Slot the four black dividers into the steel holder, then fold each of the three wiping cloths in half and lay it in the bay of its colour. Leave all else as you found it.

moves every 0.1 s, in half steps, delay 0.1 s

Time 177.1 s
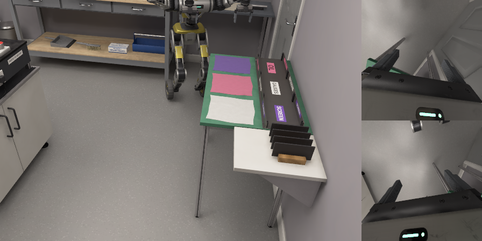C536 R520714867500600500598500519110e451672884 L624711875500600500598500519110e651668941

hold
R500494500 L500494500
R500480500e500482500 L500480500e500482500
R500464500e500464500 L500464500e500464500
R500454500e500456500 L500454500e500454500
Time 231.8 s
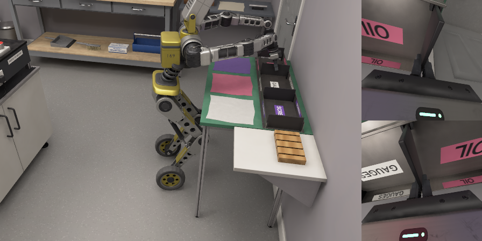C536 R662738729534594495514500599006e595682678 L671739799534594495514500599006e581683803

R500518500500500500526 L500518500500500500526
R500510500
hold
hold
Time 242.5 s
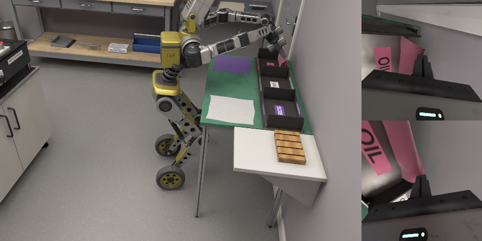C536 R675721738565576491575435489003e589675690 L682720787566575491574434489002e576680811

R479544503499498504500 L477544502499500504500
R466542503500500508500 L466540503500500508500
R460538504501500511500 L460538504501500511500
R457538505501500511500 L457538505503500513500e482496520
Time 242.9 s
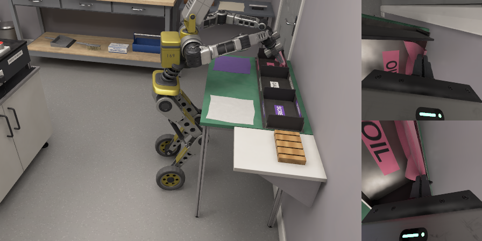C536 R670730739562578491577437490003e591678688 L677729788563577491576436489002e574683813

R460536504501500511500 L457538507501500513500
R459536506503500513500 L459534506501500513500
R459534506503500513500 L459534506501500511500
R457532505501500511500 L459534506501500511500
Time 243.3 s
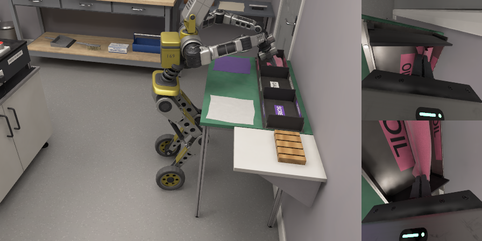C536 R661738740555583493582445489003e592678684 L668737789556583492582444489002e570683818

R459532506502500509500 L459534508501500511500
R461532506501500511500 L459532506501500511500
R464530505501500511500 L464530505502500509500
R468524504500500508500e500498500 L469524506502500509500
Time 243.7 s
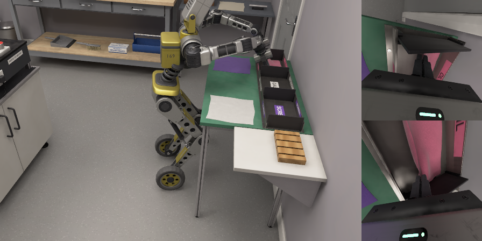C536 R652745741549587494586451488003e593679682 L659744790550587493586450488002e567685822

R481514503 L481514503
hold
hold
hold
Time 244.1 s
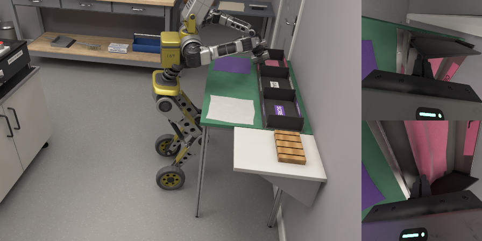C536 R648747741547588494588453489003e593679682 L655747791547588493587453488002e565685824

hold
R500500500500500500517 L502500501500500500518
hold
L501500498
hold
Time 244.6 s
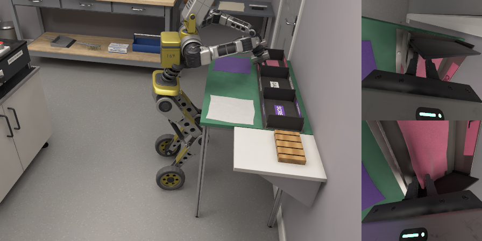C536 R648747741546588494588453489020e593679682 L656747791547588493587453488020e565685823

R496492501 L494492500
R487476501 L487476503
R479462503 L480460505
R474454504501500502500 L474454504501500502500
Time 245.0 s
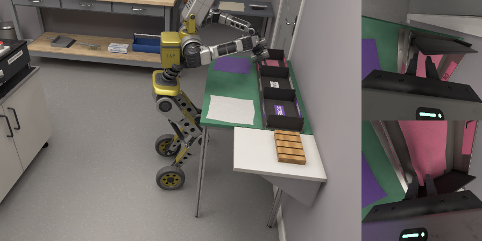C536 R647744741547588494588453489020e593677682 L654743791547588493587453488020e564684824

R468446504501500511504 L467448506502500509504
R459438506503500519500 L459438506502500517500e488464505
R448430509504500526509 L448430507504500526506
R440426509504500530500 L438428508506502533500
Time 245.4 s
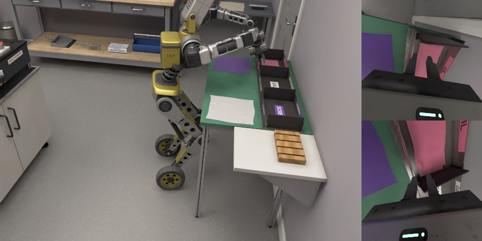C536 R638731743538593495592462488029e592670679 L646731792539592495591461488030e560679827

R429438512504502532507 L429438512506502533506
R413458514504502530500 L416458513504502530500
R402480518504502524506 L407480517504502526506
R400494519503502519500 L404494520503502521500e453494529
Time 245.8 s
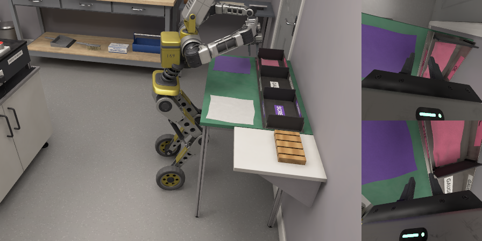C536 R621720745516599498598484486042e591664678 L629719795518598498597482485042e557672828

R400506519501504519506 L404506518503502519506
R404514518502504517500 L407516517504502518500
R420526514503502513500 L422528514502502515500
R444538510501500511500 L446540510501502511500
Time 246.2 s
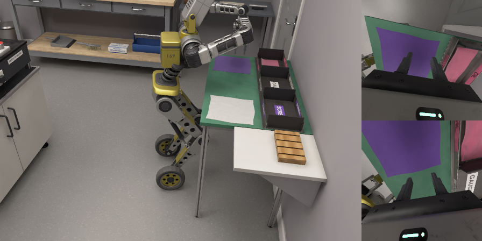C536 R600721749504600500599496484048e591663677 L609721798505600500598495483048e546673835

R467548506 L469550506500500508500
R484554504501502504500 L485556502
R494554500501500502503 L494554500499500502503
R500546500500500500500 L498546499
